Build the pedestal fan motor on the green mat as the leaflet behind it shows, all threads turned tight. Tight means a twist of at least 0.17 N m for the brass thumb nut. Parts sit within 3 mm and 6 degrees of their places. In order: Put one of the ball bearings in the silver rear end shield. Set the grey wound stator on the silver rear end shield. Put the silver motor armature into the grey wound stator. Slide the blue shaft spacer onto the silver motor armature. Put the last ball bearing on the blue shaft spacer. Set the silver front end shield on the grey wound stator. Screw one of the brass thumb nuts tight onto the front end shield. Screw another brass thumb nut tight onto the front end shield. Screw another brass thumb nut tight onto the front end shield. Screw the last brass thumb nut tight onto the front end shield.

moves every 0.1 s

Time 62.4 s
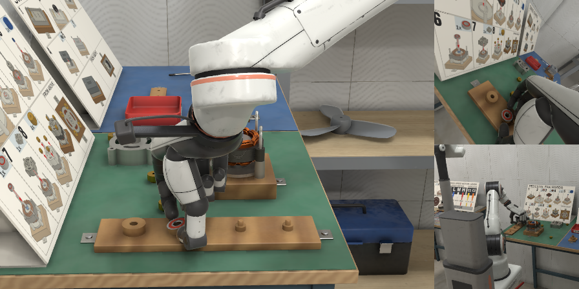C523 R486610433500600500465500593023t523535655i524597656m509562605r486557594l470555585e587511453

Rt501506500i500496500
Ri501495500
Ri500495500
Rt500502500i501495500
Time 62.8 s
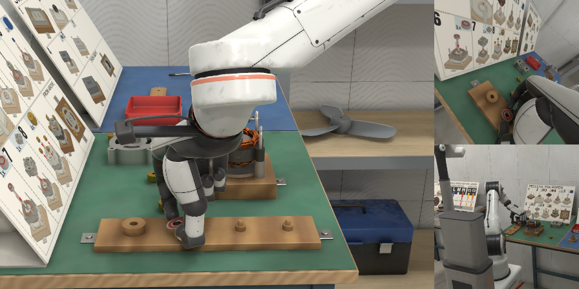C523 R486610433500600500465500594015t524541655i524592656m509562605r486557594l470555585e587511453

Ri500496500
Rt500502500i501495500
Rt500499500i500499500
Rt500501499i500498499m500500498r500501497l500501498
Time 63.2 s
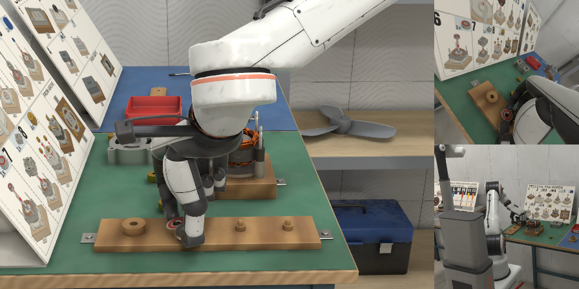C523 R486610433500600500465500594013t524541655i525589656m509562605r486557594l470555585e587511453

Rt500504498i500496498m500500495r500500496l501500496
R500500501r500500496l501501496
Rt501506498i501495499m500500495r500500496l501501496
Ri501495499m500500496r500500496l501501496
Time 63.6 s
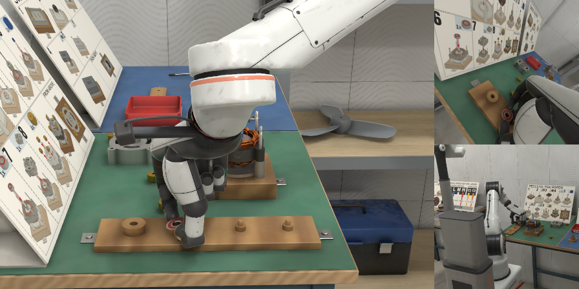C523 R486610433500600500465500594012t524542654i525589655m509562600r486557589l470556580e587511453

Rm500500496r500501496
R501500501m500500496r500501496l500501497
Rt500506498m500500496r500501496l500501497
Rm500500496r499501496l500501497
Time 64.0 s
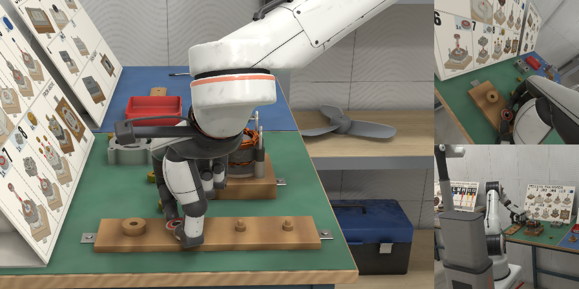C523 R486610433500600500465500594012t525542654i525588656m509562594r486558584l470558576e587511453

Rm500501496r499501497l500501497
hold
R501498501m500502498r500502498l500501498
R501488501
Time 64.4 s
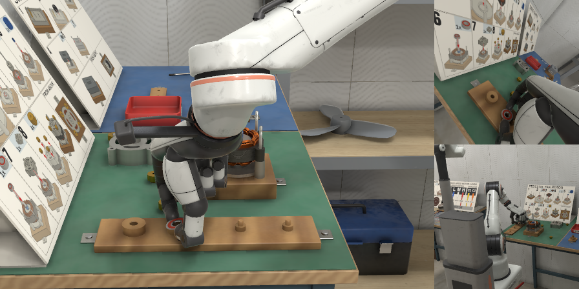C523 R486610433500600500465500594012t525542654i525588656m509563590r486559581l469559573e587511453

R501476502
R505466510500501502500
R510465521499501503500
R515464531499501505500
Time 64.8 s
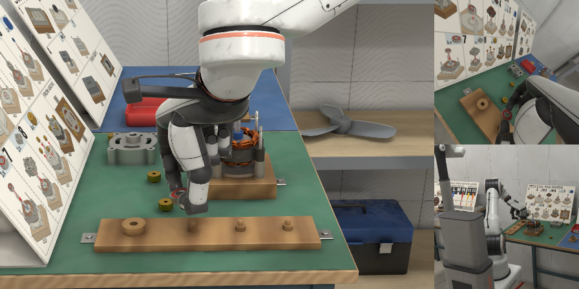C523 R488598437498600500465500594012t525542654i525589656m509564590r486560580l469559572e593504457

R518466537499501506500
R520468539499501506500
R520468541500502506500
R520468540500502506500
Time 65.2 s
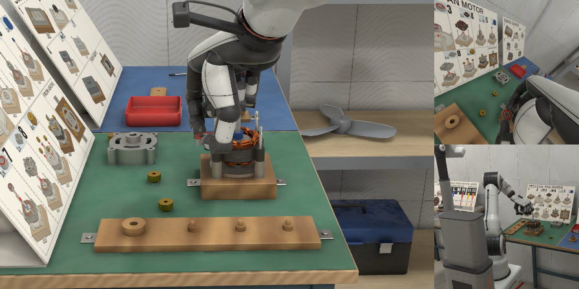C523 R496584453488599498467498594012t525542654i525589656m509564590r486560580l469559572e609491469

R519469540500502506500
R519469540500501506500
R520470540500502506500
R516487531500502505500
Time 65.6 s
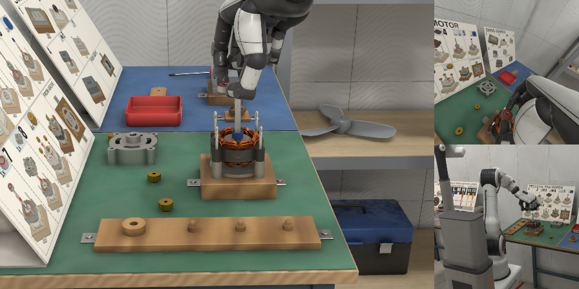C523 R504571470478597497469496595012t525542654i525589656m509564590r486560580l469559572e626484479

R511508521500501503500
R505514510
R502506503
hold
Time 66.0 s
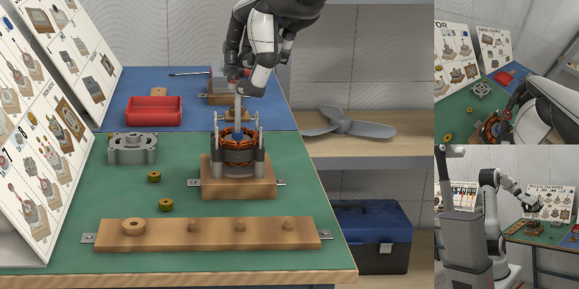C523 R506573475475597496469496595012t524542654i525589656m509564590r486560580l469559572e631483481

hold
R501499501501500500500
R501501501502501501500
R501502500504502503500
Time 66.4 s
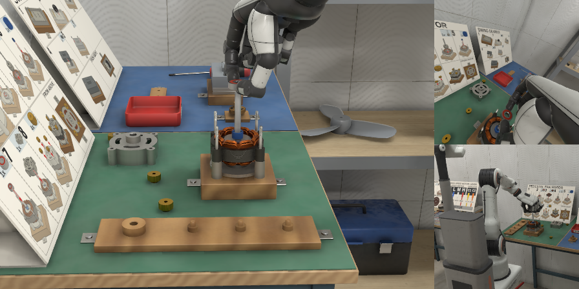C523 R506574475475597498470494595012t524542654i525589656m509564590r486560580l469559572e630484481

R500503500
R500503501
R500503501
R501502501
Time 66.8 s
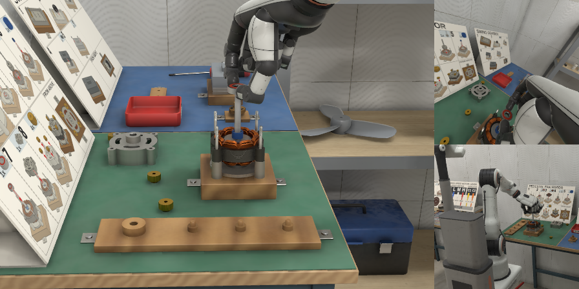C523 R506575475473596501471491595012t524542654i525589656m509564590r486560580l469559572e629484480

R501502500
R501503501
R501503501
R501502501
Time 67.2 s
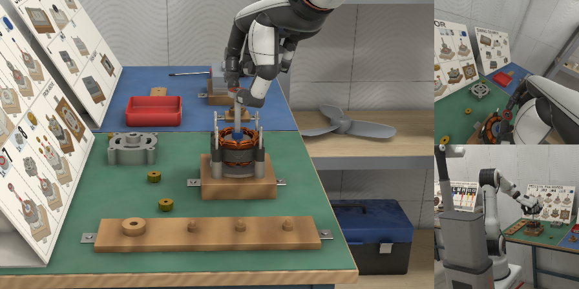C523 R506577475473596501471491595012t524542654i525589656m509564590r486560580l469559572e629484480

R500501500
hold
Rt501505499i501494498m500500499r499501499
R501499501
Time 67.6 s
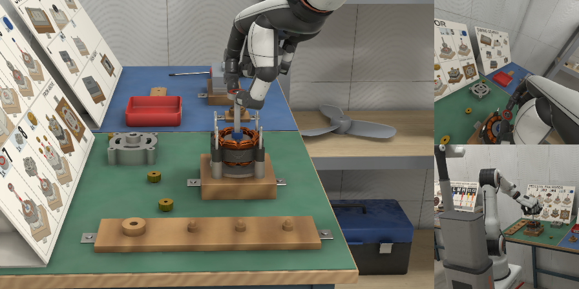C523 R506577475473596501471491595012t525542654i525589656m509564589r486560580l469559572e629484480

R501500501
R501508501502500495500
R500518500504501489500
R498525500504501486500
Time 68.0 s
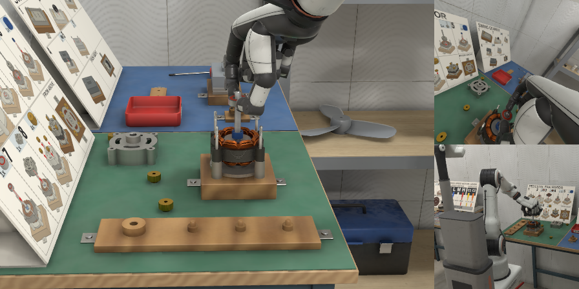C523 R507581476480598504471490595013t525542655i525588656m509564589r485561579l469559572e624485478

R498526500504501486500
R499520501503501489500
R500514501502501493500
R501507501
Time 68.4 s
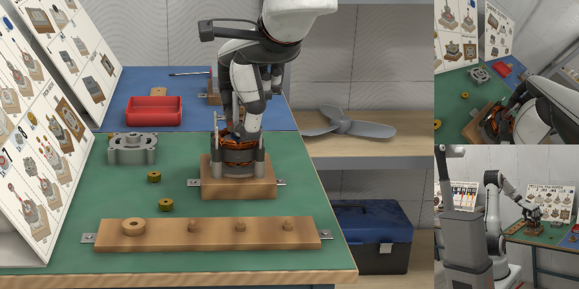C523 R507590476497600509471491595013t525542655i525588656m509564589r485561579l469559572e613489474

hold
hold
hold
Rt500503499i500497498
R501499501t500501500i500499500
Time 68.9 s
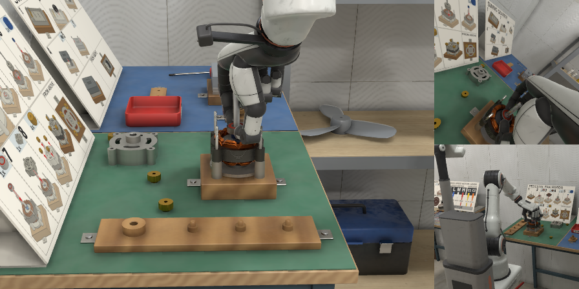C523 R507591476497600509471491595013t525542654i525588656m509564589r485561579l469559572e612489474

R501498500t500499500i500501500
R501496500t500498500i500501500
R500485501t500498500i500502500
R500473501t500497500i500503500
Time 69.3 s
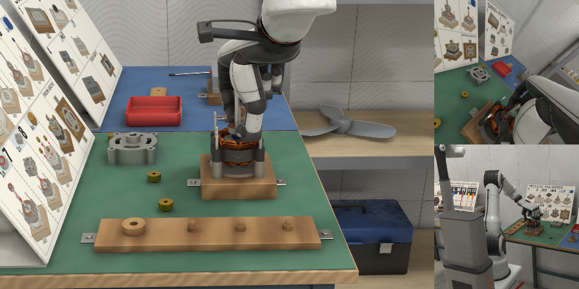C523 R507588476497600509471491595015t525540655i525590656m509564589r485561579l469559572e613489474

R501467501t499496500i499506500m500499505r500498503l500499502
R501467500t499498500m500499508r500497509l501497507
R501468500m500499508r500499507l501498505
R501470501m500500509r500499504l501498508
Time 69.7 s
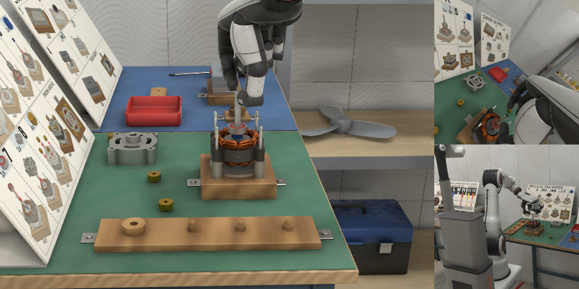C523 R507574476497600509471491595021t524537655i524595656m509563596r485558586l469557577e617487476

R501481501m500500508r500500503
Rm500499507l501499506
Rr500500503l501500503
Rr500500503
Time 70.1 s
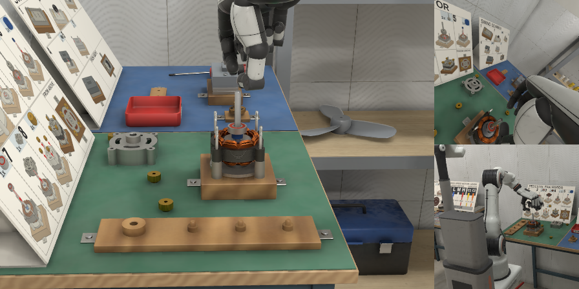C523 R507570476497600509471491595020t524537655i524596656m509562605r486558590l470555584e618487476

R501499501r500500503
Rr500500503
Rt500499502i500502503m500500501
Rt500491511i499513513m499501516
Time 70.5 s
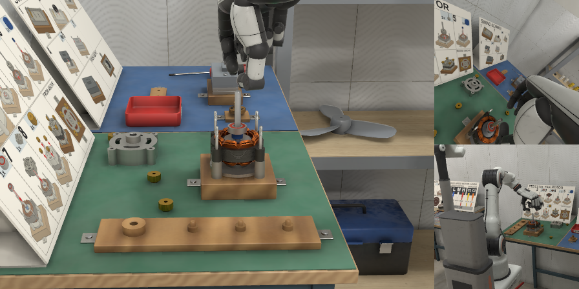C523 R507570476497600509471491595021t524537655i524596657m509561605r486558593l470556584e618487476

Rt500476521i503532522m498513545
Rt501459519i504544516m498554565
Rt499462509i507535505m501583552r500499500
Rt497472499i504514499m502571524
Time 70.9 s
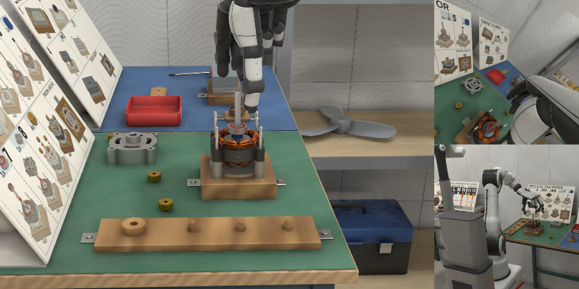C523 R507570476497600509471491595108t524497678i528643678m507612675r486558594l470556584e618487476

Ri506506499m502533503
Rm501511500
Rm500504500
hold
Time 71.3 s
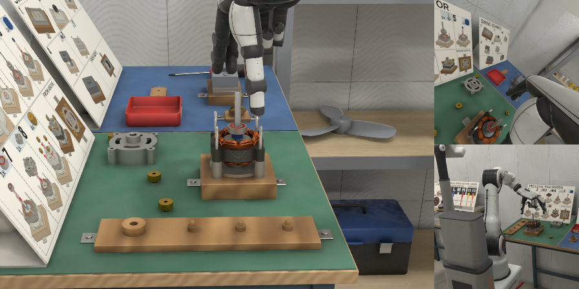C523 R507570476497600509471491595136t521484675i534649677m509648678r486557594l470556584e618487476

hold
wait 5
R500497501500499500500t500503501m500499500
R497486503500497500500t500513502i500494501m500494500
R493476505500494499500t500518502i500489501m500488500
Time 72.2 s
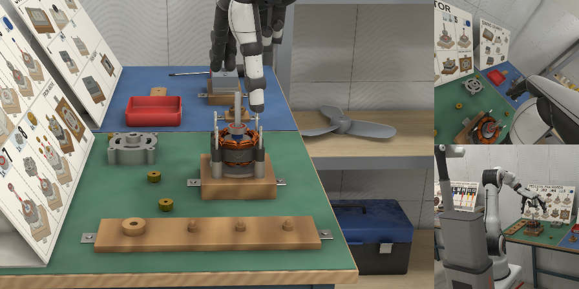C523 R506569476498600509470491595136t521486675i534648677m509649678r486557594l470556584e618487476

R487480508500489499500i500488501m500488500
R482491511500484499500t500504500i500489500m500488500
R479500514499482500500i500495500m500500499
R479504514499482500500t500504500i500501500m500499500r500500499
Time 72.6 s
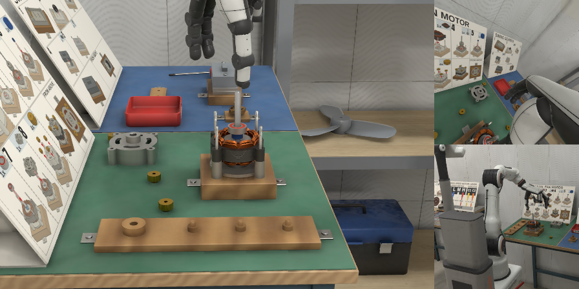C523 R499563480498600508449492586111t521501677i533632678m509634678r486557594l470556584e619486479

R479506513499482500500t500502500i500500499m500498500r500501500
R479507513499482500500t500503500i500497500m500494501
R480507513499482500500m500495500r500500501
R480507513498482500500t500502500i500499500m500499500
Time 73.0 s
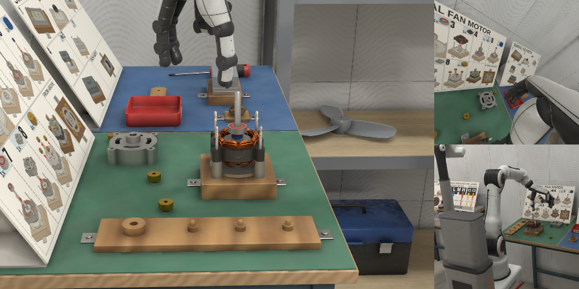C523 R489566486499600506428495569105t521504677i533630678m509630678r486557594l470556584e618486481

R479507513498482501500t500506500i500498500m500498500r500500498l500500498
R479507513499482501500t500499500i500501500m500499500r500500499l500500501
R479507513499482501500t500503500i500498500m500497500r500500499l500500499
R479507513498482501500t500497500i500499500m500500499r500500501l501500501
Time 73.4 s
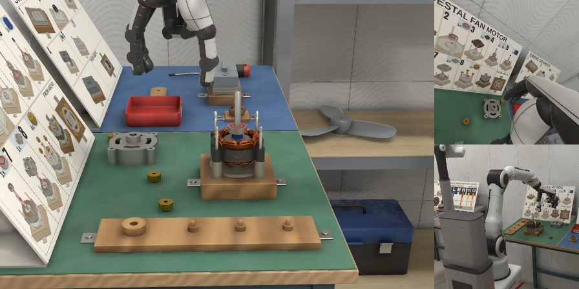C523 R480570491500600504412497547102t521506677i533630678m509629678r486557593l469556584e614488484

R479507513498482500500m500501500r500500501
R479507513499483500500m500501500
R479508513499483501500
R479511513498482501500
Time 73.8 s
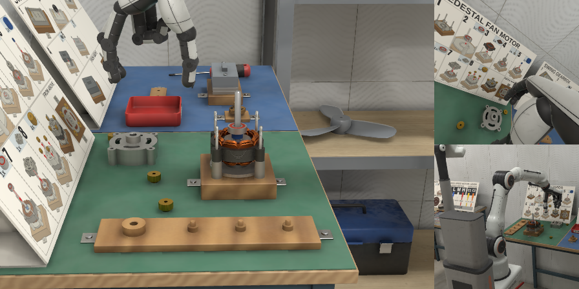C523 R470573497500600503402500522103t521505677i533629678m509629678r486557594l470556584e606491488

R479517513498482501500
R481525512498484500500
R488530508498490500500
R494530504499495501500
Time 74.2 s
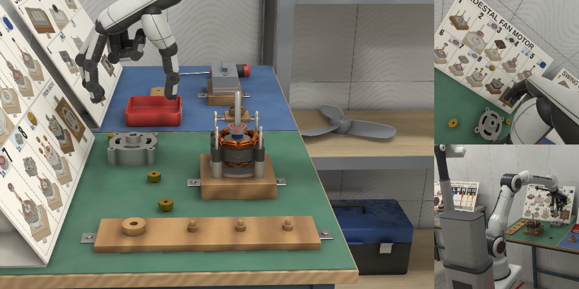C523 R462583502502600501400502499103t521505677i533629678m509629678r486557594l470556584e595497493

R498519501
hold
R501500500499500501500
hold
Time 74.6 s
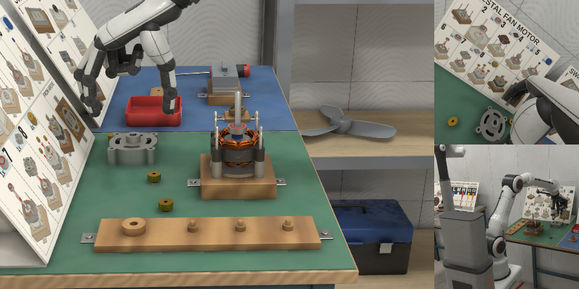C523 R462588502500600501400500497103t521505677i533629678m509629678r486557594l470556584e594498493

hold
hold
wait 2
R502499499
hold
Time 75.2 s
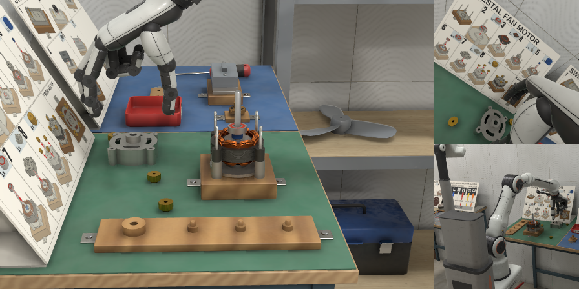C523 R462588502500600501400500497103t521505677i533629678m509629678r486557594l470556584e594498493

hold
hold
R500514500
R500529500
R501532500
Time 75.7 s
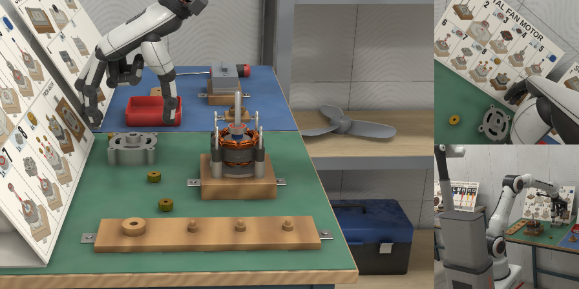C523 R462595502501600501400501497103t521505677i533629678m509629678r486557594l470556584e593499493

R502525501
R502521501
R501519500
R501511500
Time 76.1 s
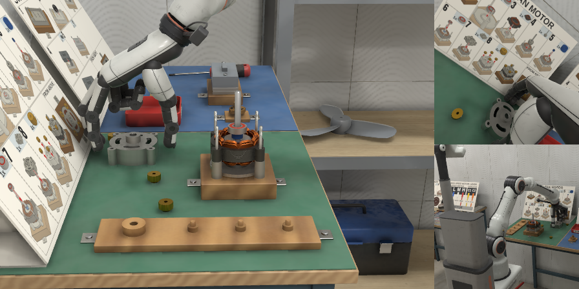C523 R462605502501600501400501497103t521505677i533629678m509629678r486557594l470556584e590501494

R501503500
hold
hold
Rt500501500i500498500m500497500
Rt500503500i500496500m500495500
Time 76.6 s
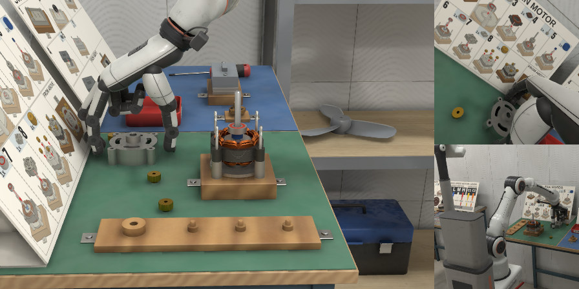C523 R462606502500600501400500497101t521505677i533628678m509627678r486557594l470556584e590501494

Ri500496500m500495500
Rt500503500i500496500m500495500
Rt500503500i500496500m500495500
Rt500503500i500496500m500495500
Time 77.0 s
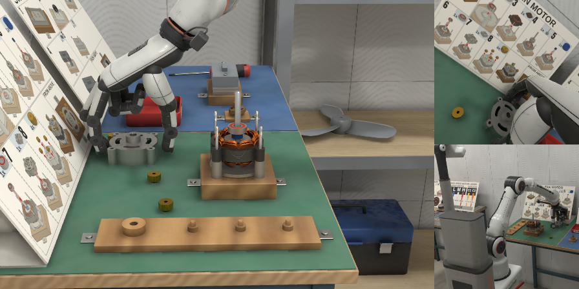C523 R462606502500600501400500497091t521509677i533622678m509621678r486557594l470556584e590501494

Rt500503500i500496500m500495500
Rt500503500i500496500m500495500
Rt500503500i500495500m500495500
Rt500504500i500495500m501500500
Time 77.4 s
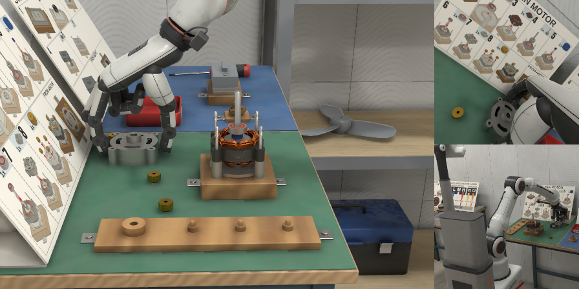C523 R462606502500600501400500497082t521512677i533617678m509615678r486557594l470556584e590501494

Rt500504500i500495500m500501500
Rt500504500i500495500
Rt500499500i500501500
Rt501510499i500495499m500494499r500500498l500500499
Rt501523498i499489499m500488498r500500496l500500496
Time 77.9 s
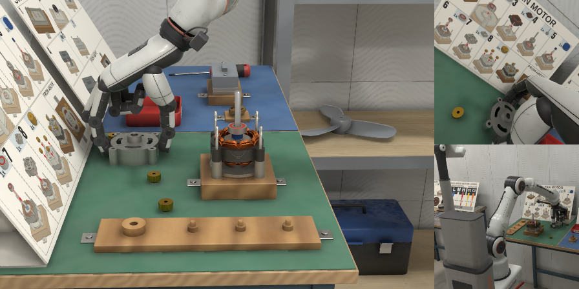C523 R462606502500600501400500497077t522516677i534614678m509614678r486557593l470556584e590501494

Rt502532496i499484498m500485497r500500496l501500496
R501495500r500500496l501501496
R501480500t502533495i498482498m500484497r500500496l501501496
R501463500t502532495r500501496
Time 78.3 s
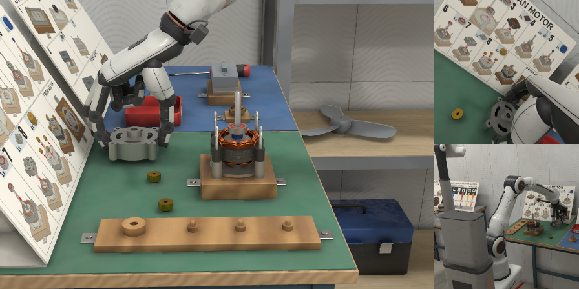C523 R462601502500600500400500497075t521517677i534613678m509613678r486557587l470557578e591500494

R503453499r500501496l500501497
R506454497r500501496l500501497
R512456493
R518457490r499501497l500501497
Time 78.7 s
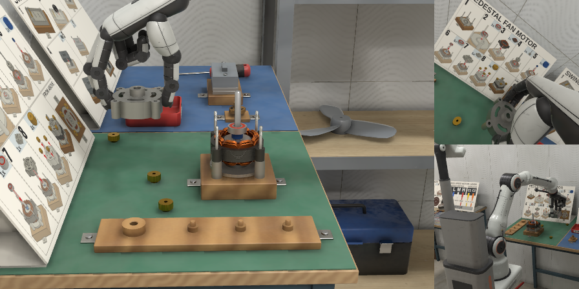C523 R465582499500600501400500497075t521517677i534613678m509613678r486558583l470558575e598495492

R525461486
R531466483500499499500r499502498l500501498
R537473479
R541477477
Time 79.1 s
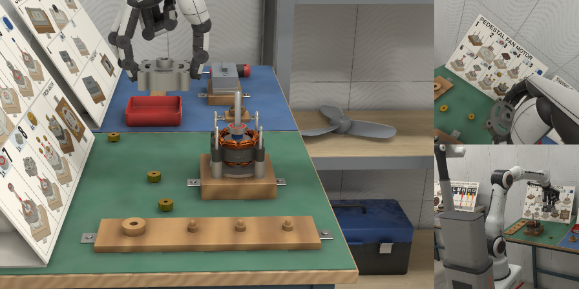C523 R479568491499600501400499497075t521517677i534613678m509613678r485560581l469559573e612488489

R543480476500499499500r500502498
R544481475
R543483476
R542486477
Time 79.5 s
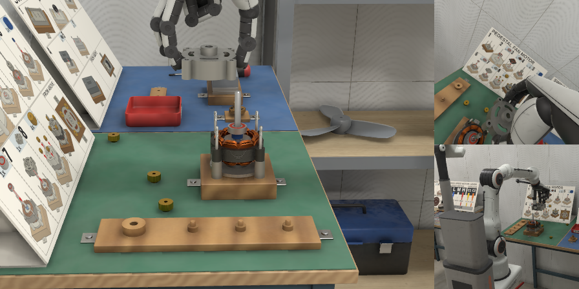C523 R497560480499600501400499496075t522517677i534613678m509613678r486561579l469559572e632483486

R536499480
R527515485500499498500
R515527492
R505528497
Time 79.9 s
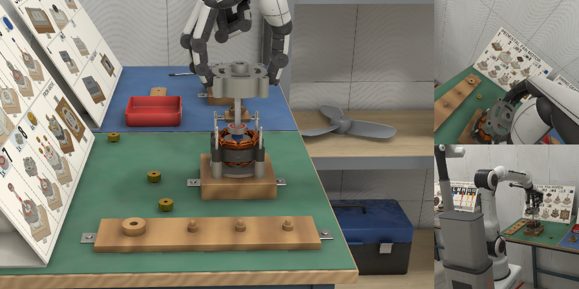C523 R507568475500600501400500495075t522517677i534613678m509613678r486561579l469559572e642482486

R501518500
R501505501
hold
hold
R500499500
